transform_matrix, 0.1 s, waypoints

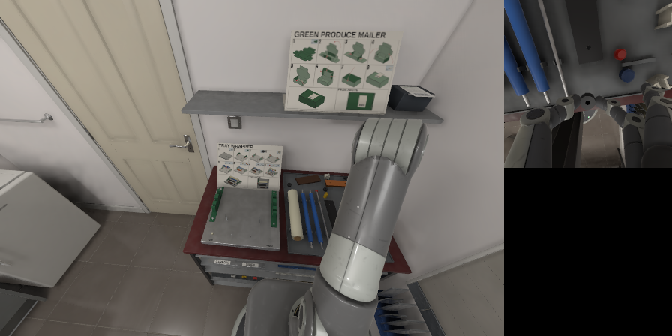R 387 -245 76, 0 0 -100, -21 -98 0, 22, tips 0 -25 175, 30 99 175, 0 21 177, -30 98 175. Base. Camera 22 165 891, 72 7 -69, 10 -99 0
matrix: 0.978 -0.207 0.001 0.387 -0.207 -0.978 0.000 -0.245 0.001 0.000 -1.000 0.076; gripper: 0.022; thumb: 0.000 -0.025 0.175; index: 0.030 0.099 0.175; middle: 0.000 0.021 0.177; ring: -0.030 0.098 0.175
base: 0.000 0.000 0.000

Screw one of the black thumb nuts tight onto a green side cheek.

matrix: 0.995 0.097 -0.002 0.395 0.097 -0.995 -0.002 -0.189 -0.003 0.002 -1.000 0.127; gripper: 0.008; thumb: 0.000 -0.014 0.172; index: 0.030 0.097 0.176; middle: 0.000 0.006 0.172; ring: -0.030 0.094 0.176
